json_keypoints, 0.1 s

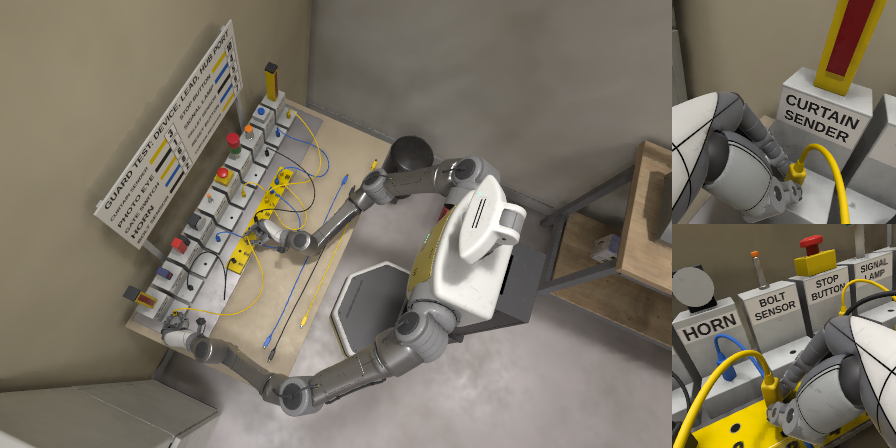R 685 88 58, 57 53 -62, 75 -64 14, 0, tips 17 40 133, 17 64 137, 7 48 68, -11 46 61. L 778 444 64, 47 -53 -71, -76 -65 -2, 2, tips 16 -37 134, 17 -62 135, 7 -49 68, -11 -47 60. Base. Camera 341 439 1580, 4 -34 -94, -91 -40 10
{"right": {"points": [616.0, 24.5, 132.8, 677.2, 94.8, 56.5, 692.3, 82.0, 59.4], "thumb": [16.9, 40.0, 133.3], "index": [17.3, 63.9, 136.5], "middle": [7.2, 48.2, 68.0], "ring": [-10.8, 46.2, 60.6]}, "left": {"points": [722.2, 507.1, 148.8, 770.0, 436.5, 63.7, 786.5, 450.6, 64.1], "thumb": [16.4, -37.1, 133.8], "index": [17.4, -61.6, 135.3], "middle": [6.7, -48.5, 68.1], "ring": [-10.6, -46.8, 60.2]}, "base": [0.0, 0.0, 0.000]}

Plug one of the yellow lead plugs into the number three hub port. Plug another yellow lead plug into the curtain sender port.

{"right": {"points": [617.5, 25.1, 118.0, 677.8, 94.6, 40.4, 692.9, 81.8, 43.3], "thumb": [20.6, 71.7, 118.9], "index": [23.9, 27.0, 118.2], "middle": [7.1, 47.7, 68.4], "ring": [-10.8, 45.5, 60.9]}, "left": {"points": [722.9, 507.4, 149.2, 771.2, 437.3, 64.1, 786.5, 450.2, 64.4], "thumb": [20.2, -69.7, 119.0], "index": [23.8, -29.2, 118.4], "middle": [6.7, -48.0, 68.4], "ring": [-10.6, -46.1, 60.6]}}
